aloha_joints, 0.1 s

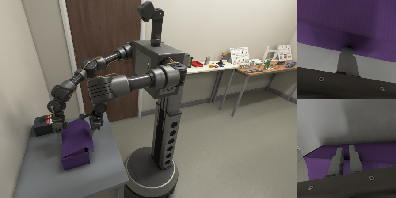R joints 81 -11 -121 35 -39 26 -23, 670 65 899, 12 41 -90, -6 -90 -42, 13. L joints 92 8 -121 107 -62 -27 4, 501 82 910, 34 -2 -94, -6 -100 0, 0. Torso joints 821. Base. Camera 560 874 1608, -42 -75 -51, -89 46 6
[1.598, 0.137, -2.109, 1.875, -1.074, -0.478, 0.071, 0.00, 1.420, -0.186, -2.111, 0.608, -0.679, 0.451, -0.406, 0.12, 0.821, 0.000, 0.000, 0.000]

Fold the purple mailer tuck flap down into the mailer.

[1.610, 0.144, -2.099, 1.849, -1.069, -0.448, 0.039, 0.00, 1.418, -0.188, -2.113, 0.606, -0.680, 0.456, -0.406, 0.13, 0.821, 0.000, 0.000, 0.000]
